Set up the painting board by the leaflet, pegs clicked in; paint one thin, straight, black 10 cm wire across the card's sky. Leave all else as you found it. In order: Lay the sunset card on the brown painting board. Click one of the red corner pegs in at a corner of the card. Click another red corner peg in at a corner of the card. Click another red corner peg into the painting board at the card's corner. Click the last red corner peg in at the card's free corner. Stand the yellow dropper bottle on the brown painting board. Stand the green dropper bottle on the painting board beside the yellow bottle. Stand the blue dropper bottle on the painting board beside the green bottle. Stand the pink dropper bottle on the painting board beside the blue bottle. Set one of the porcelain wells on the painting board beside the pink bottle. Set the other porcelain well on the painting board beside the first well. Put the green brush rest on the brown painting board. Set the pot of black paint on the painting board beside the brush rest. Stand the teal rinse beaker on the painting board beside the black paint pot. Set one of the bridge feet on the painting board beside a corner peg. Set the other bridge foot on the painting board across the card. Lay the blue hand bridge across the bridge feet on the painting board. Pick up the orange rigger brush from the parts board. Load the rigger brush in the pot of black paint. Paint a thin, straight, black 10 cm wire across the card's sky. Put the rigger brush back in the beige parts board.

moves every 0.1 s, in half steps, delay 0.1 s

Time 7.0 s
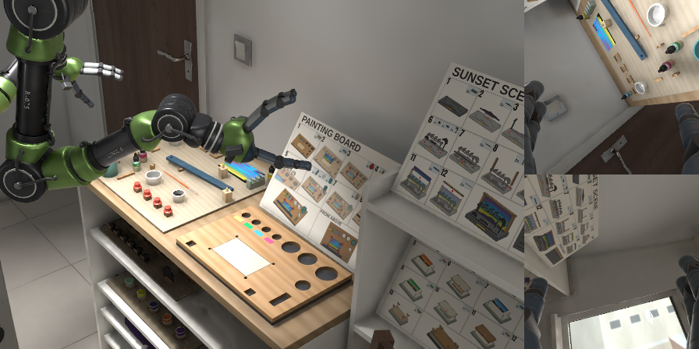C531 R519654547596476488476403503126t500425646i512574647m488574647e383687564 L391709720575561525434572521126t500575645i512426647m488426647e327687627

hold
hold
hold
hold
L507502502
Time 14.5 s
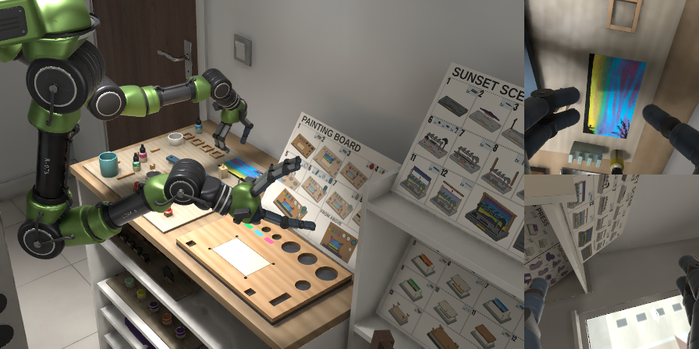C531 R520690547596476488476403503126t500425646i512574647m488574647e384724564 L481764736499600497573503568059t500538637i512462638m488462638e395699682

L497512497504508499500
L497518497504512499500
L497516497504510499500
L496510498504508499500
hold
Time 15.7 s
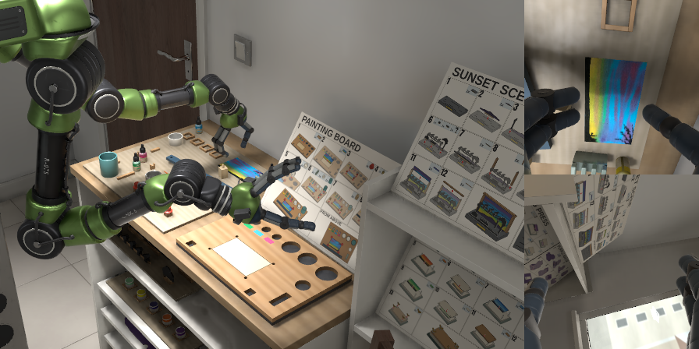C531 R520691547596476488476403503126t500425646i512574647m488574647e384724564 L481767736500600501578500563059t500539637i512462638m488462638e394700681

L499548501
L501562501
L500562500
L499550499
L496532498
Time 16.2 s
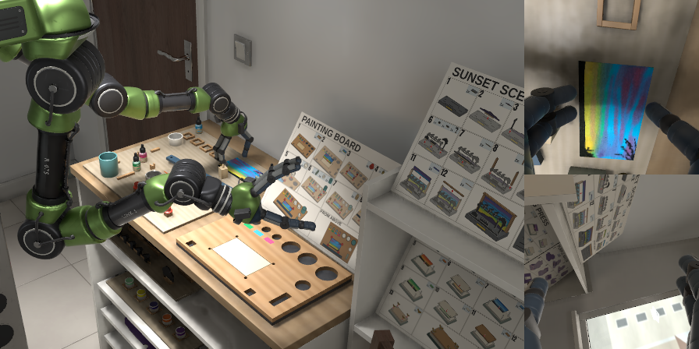C531 R520691547596476488476403503126t500425646i512574647m488574647e384724564 L482777736499600499578501563067t500542642i512458643m488458643e397695683

hold
hold
L496508498t500501500
hold
hold
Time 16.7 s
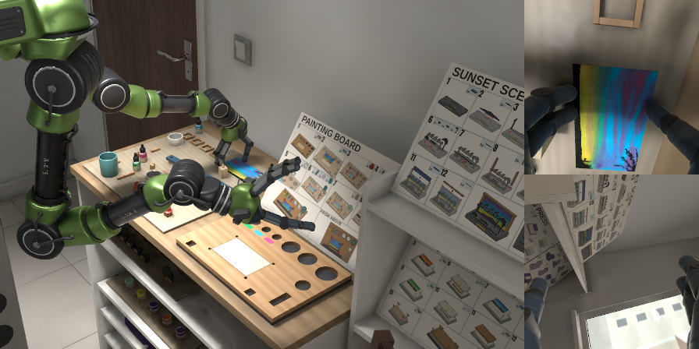C531 R519690547596476488476403503126t500425646i512574647m488574647e384724564 L482779736500600499578500563066t500542642i512458643m488458643e398694684

L496506498t500502501
L496504498t500499499i500502499m500502499
Lt500497500i500504500m500503500
Lt500496500m500504500
L494502497t500496500i500504500m500504500
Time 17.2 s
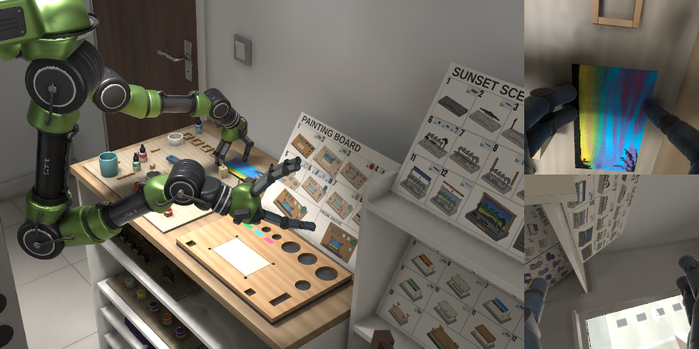C531 R520691547596476488476403503126t500425646i512574647m488574647e384724564 L482779736500600499578500563065t500541641i512459643m488459643e398694684

L494502497
L494500497t500497499
L494496497
L496492498
L496486498
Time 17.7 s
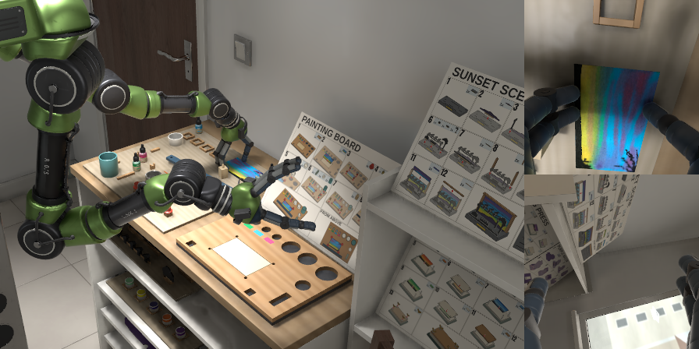C531 R520691547596476488476403503126t500425646i512574647m488574647e384724564 L482779736500600499578501563061t500539641i512461643m488461643e397695683

L499478499
L496472498
L499464499
L496462498
L499468499
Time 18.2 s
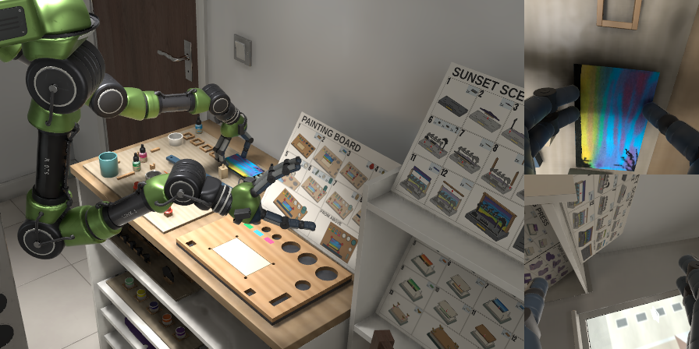C531 R520690547596476488476403503126t500425646i512574647m488574647e384724564 L481774736500600499578501563061t500539641i512461643m488461643e395698682

hold
hold
hold
L497498500
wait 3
L497498500
hold
hold
L496476490500498500500
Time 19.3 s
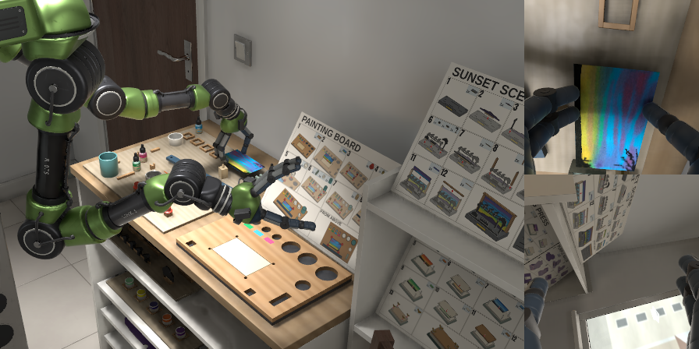C531 R520691547596476488476403503126t500425646i512574647m488574647e384724564 L481772736500600499578501563061t500539641i512461643m488461643e395698682

L492456474500494500500
L488444440
L480444406500492500500
L477458376
L476472361500496500500m500502499
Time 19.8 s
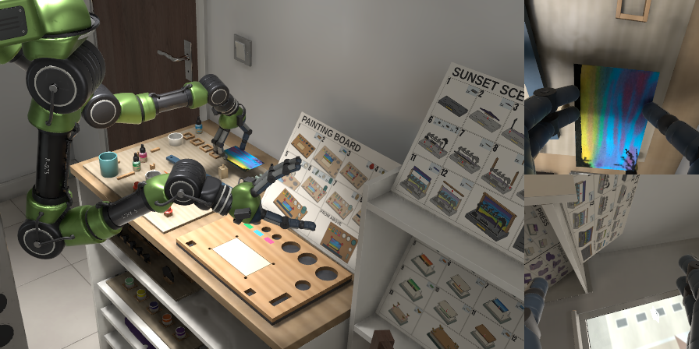C531 R520691547596476488476403503126t500425646i512574647m488574647e384724564 L480764727500600499575500566061t500539641i512461643m488461643e389707673

L478486354
L479494352
L482496352
L485498352
L489498351500502500500
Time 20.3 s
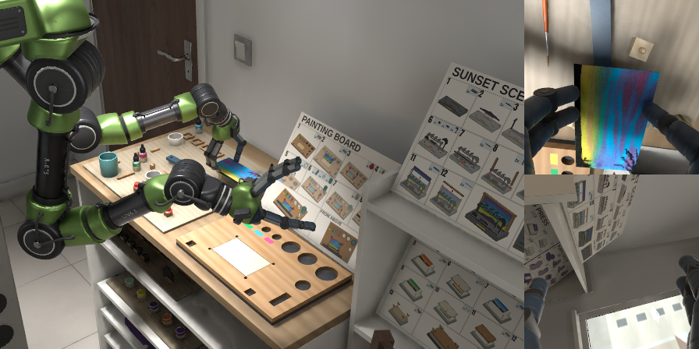C531 R520691547596476488476403503126t500425646i512574647m488574647e384724564 L476761698500600500575500567061t500539641i512461643m488461642e380715660

L492500351500504500500
L493500350500506500500
L498500351499506501500i500502499
L502498350499506501500
L506498352499506501500
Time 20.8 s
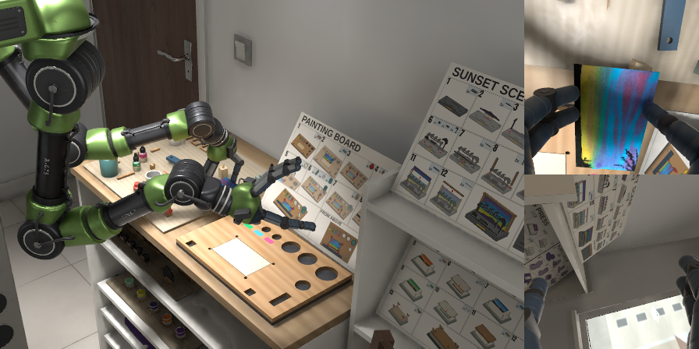C531 R520691547596476488476403503126t500425646i512574647m488574647e384724564 L475761668500600500576500565061t500539641i512461642m488461642e376718649

L509498352500506500500
L513500350499506499500
L519506353499506499500
L522512356
L524530368
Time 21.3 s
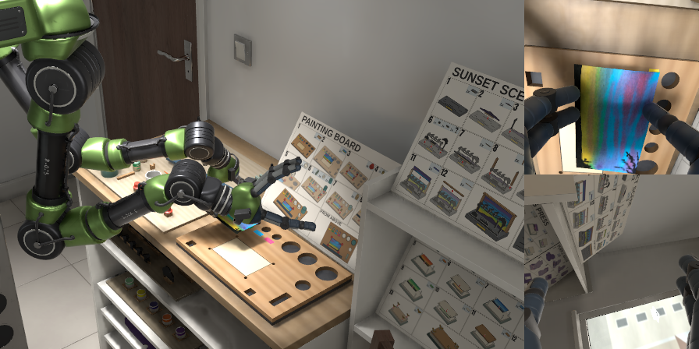C531 R520691547596476488476403503126t500425646i512574647m488574647e384724564 L478762639500600500579500561061t500539641i512461642m488461642e380716640

L525544383
L518556417500498500500
L510556452
L502540479
L497520494499498499500
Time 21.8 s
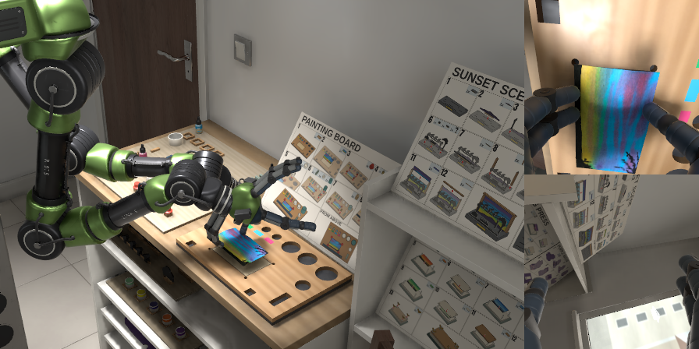C531 R520691547596476488476403503126t500425646i512574647m488574647e384724564 L482771620500600500579500562061t500539641i512461642m488461642e385712633

hold
hold
hold
L501502499
L506504497
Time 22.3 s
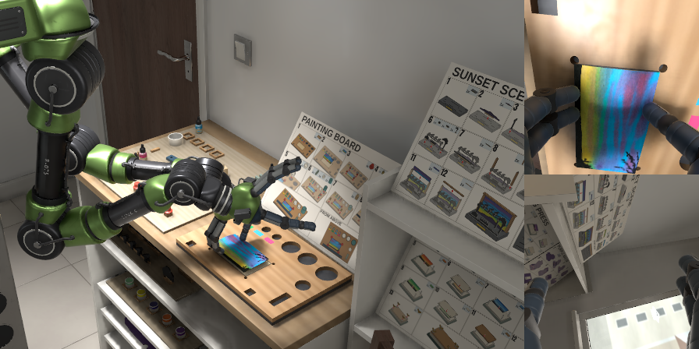C531 R520691547596476488476403503126t500425646i512574647m488574647e384724564 L482773620500600500578500562061t500539641i512461642m488461642e385712633

L506506497
L504506499
L500506500
L497506500
L497506500
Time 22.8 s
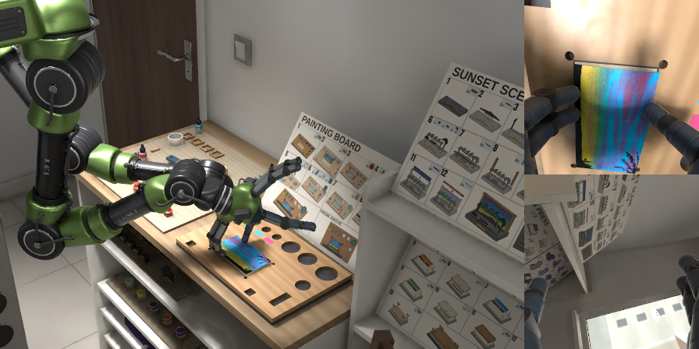C531 R520691547596476488476403503126t500425646i512574647m488574647e384724564 L483774619500600500578500562061t500539641i512461642m488461642e386711633

L497506500
hold
hold
hold
L497496500i500501500
L497492500t500499500m500501500
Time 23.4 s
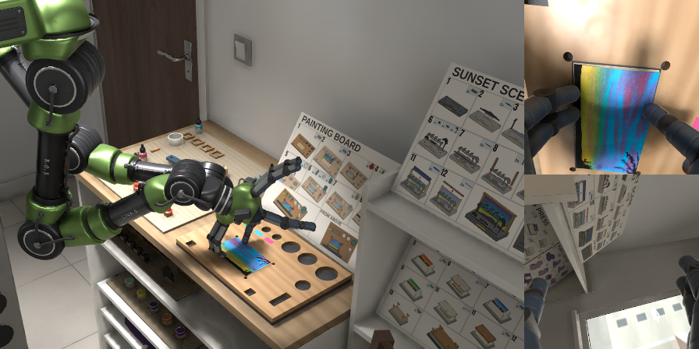C531 R520691547596476488476403503126t500425646i512574647m488574647e384724564 L483775619500600500578500562061t500539641i512461642m488461642e387711633

L497490500t500501501i500499501m500499501
L497484500t500502503i500498503m500498503
L496470501t500503505i500497505m500497505
L496454501t500504504i500497504m500497504
L499444501t500503502i500498502m500498502
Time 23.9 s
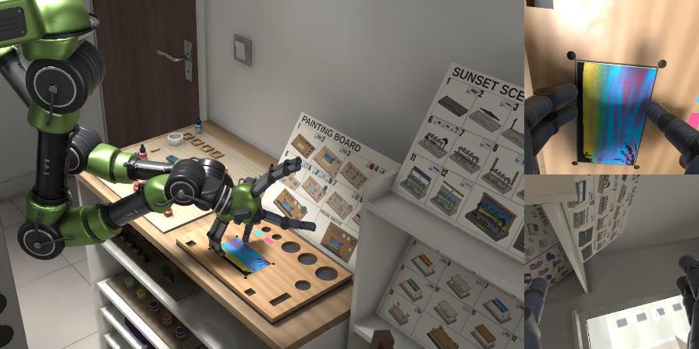C531 R520691547596476488476403503126t500425646i512574647m488574647e384724564 L483771619500600500578500562068t500543645i512458646m488457646e386711633

L497446500t500502500i500499500
L499460501i500499500m500499500
Lt500501500
hold
hold
